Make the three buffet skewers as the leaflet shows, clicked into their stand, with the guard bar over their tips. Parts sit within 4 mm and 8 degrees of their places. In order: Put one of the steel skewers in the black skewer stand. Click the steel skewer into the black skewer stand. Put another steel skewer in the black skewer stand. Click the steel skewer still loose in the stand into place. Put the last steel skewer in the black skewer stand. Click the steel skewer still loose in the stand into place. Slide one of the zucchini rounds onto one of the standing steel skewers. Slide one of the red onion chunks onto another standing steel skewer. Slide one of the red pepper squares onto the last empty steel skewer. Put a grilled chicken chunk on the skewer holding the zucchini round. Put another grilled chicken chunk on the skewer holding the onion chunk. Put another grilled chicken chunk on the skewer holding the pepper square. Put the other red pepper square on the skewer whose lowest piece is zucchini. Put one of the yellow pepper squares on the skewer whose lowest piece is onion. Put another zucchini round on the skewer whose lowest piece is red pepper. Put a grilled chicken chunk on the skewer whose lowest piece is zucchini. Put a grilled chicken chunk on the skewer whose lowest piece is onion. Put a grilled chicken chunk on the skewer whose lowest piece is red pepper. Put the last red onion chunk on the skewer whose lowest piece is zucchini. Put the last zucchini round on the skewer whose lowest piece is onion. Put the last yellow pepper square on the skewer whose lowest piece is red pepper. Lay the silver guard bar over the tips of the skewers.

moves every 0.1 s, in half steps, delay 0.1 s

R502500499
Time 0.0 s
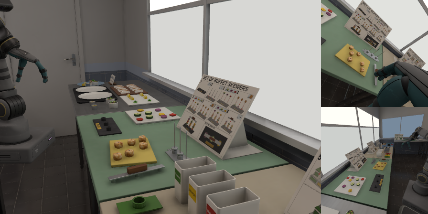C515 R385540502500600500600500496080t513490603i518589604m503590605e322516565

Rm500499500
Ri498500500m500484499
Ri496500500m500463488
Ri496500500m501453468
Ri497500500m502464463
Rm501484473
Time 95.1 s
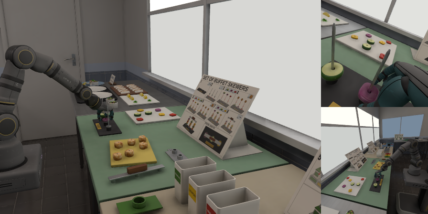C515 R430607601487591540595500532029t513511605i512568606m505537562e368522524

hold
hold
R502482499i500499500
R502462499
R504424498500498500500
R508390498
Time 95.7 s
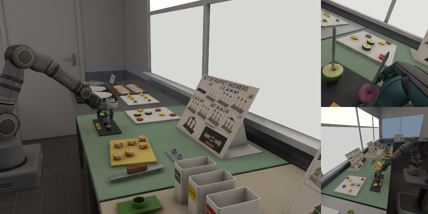C515 R430605601487591540595500532029t513511605i512568606m505537562e367521523

R517364498500496500500
R529356496500496500500
R551376494500494500500
R571410493
R597462495500494500500
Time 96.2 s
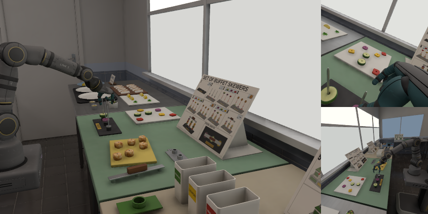C515 R433583601486591540594500534029t513511605i512567606m505537562e363518518

R616508498500494500500
R631544513500494500500
R633562530502494499500
R631572552502494499500
R621578568502494499500
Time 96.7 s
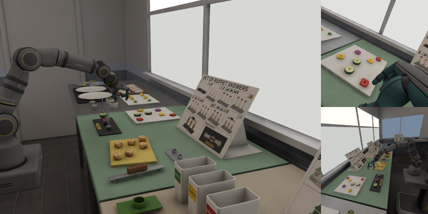C515 R453583602484591538593500538029t513511605i512567606m505537562e376525525

R605590572
R585600568502496499500
R559594548
R535580529502498499500
R516552514
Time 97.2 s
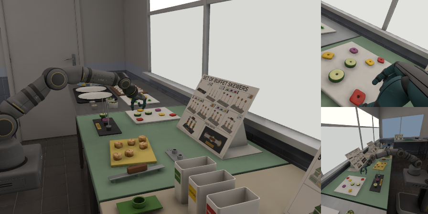C515 R472599613482591538591501541029t513511605i512567606m505537562e395547537

hold
hold
hold
hold
hold
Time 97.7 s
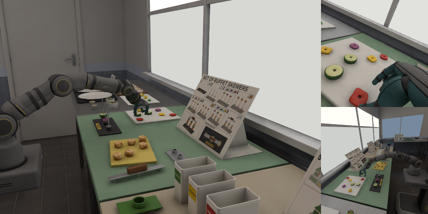C515 R474605615483591538591500541029t513511605i512567606m505537562e397552538

R497510504
R496522509
R493532513
R494536514
R493532513
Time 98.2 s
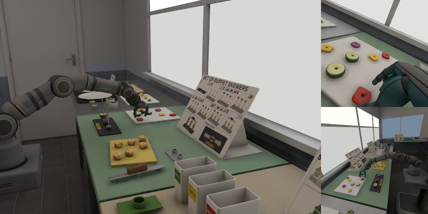C515 R474608617483591538591500541029t513511605i512567606m505537562e397553539

R496524509t500503500i500497500
R497516506t500508500i500495500
R499510503t500510500i500495500
Rt500504500i500494500
R500504500t499504500i500494500
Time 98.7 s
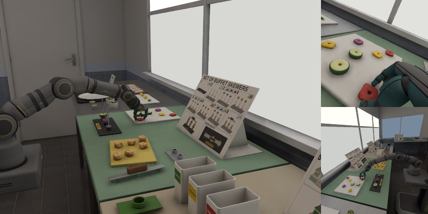C515 R473612618483591538591500541020t513517605i512563606m505537562e398555540

Rt500503499i501495499
Rt500505499i501495499m500500498
Rt500506499i501495499m500500497
hold
R500500500m500500497
R499488498
R497470495
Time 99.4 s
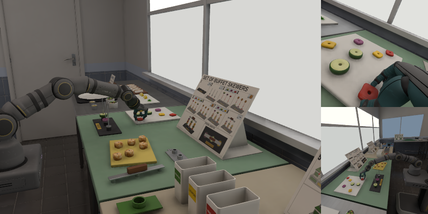C515 R473612619483591538591500541018t513518605i513560605m506537559e398555540

R490440476502502499500
R479412455502504499500
R467396432500506500500
R456392415500508500500
R450394404499510503500
